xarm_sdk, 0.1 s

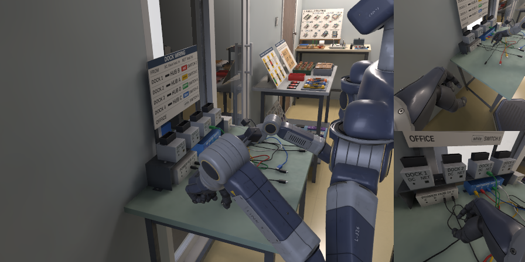R 543 -235 86, 34 46 -82, 80 -60 0, 15, tips 15 26 124, 15 68 126, 6 44 74, -10 40 66, -22 39 59. L 363 301 273, -16 -34 -93, -91 42 0, 14, tips 15 -26 124, 16 -68 126, 6 -43 74, -10 -41 66, -21 -39 59. Base. Camera 119 891 714, 41 -83 -38, -90 -42 -6
right.set_servo_cartesian([542.5, -235.2, 86.4, 180.0, -35.0, 53.1])
right.set_gripper_position(130)
right.move_thumb(14.5, 26.0, 124.5)
right.move_index(15.2, 67.7, 125.7)
right.move_middle(6.4, 43.8, 73.7)
right.move_ring(-9.9, 40.0, 65.7)
right.move_little(-21.7, 39.2, 59.4)
left.set_servo_cartesian([363.4, 301.4, 273.3, -179.8, -22.1, -114.9])
left.set_gripper_position(125)
left.move_thumb(14.5, -26.5, 124.2)
left.move_index(15.5, -67.9, 125.8)
left.move_middle(6.0, -43.3, 74.3)
left.move_ring(-9.7, -40.6, 65.6)
left.move_little(-21.0, -39.4, 59.3)
base.move(0.0, 0.0, 0.0)

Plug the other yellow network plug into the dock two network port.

right.set_servo_cartesian([517.8, -240.8, 86.3, 180.1, -35.0, 67.5])
right.move_thumb(14.5, 26.4, 124.4)
right.move_index(15.0, 67.4, 125.7)
right.move_middle(6.4, 44.1, 73.7)
right.move_ring(-9.9, 40.1, 65.5)
right.move_little(-21.5, 39.2, 59.4)
left.set_servo_cartesian([363.5, 301.4, 273.3, -179.8, -22.0, -114.9])
left.move_thumb(14.7, -26.8, 124.2)
left.move_index(15.4, -68.1, 125.8)
left.move_middle(5.9, -43.5, 74.0)
left.move_ring(-9.7, -40.6, 65.5)
left.move_little(-20.8, -39.4, 59.4)
